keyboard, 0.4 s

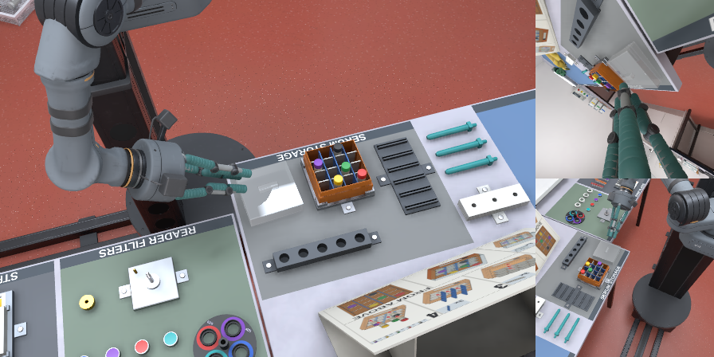R -101 830 538, 76 60 26, -57 80 -19, 20. Camera 924, -5 84 54, 100 6 0

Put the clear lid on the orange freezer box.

> d3 f2 w1
